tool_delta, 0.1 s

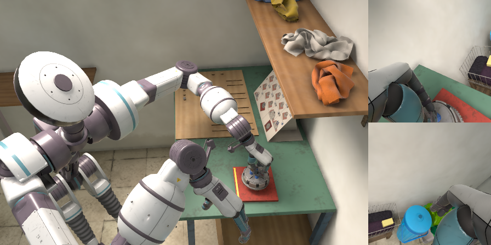R 83 893 507, 0 100 0, 75 0 -66, 119, tips 21 -14 152, 30 130 154, 6 130 155. L 285 1224 929, -1 100 0, -91 -1 41, 0, tips 21 -45 153, 24 -69 155, 9 -55 81. Base. Camera 1351, -3 69 72, 100 4 0

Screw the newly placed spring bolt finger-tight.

R500500500t500500500 L499499500500500513500t506471489i505527488m500499499 B500500500
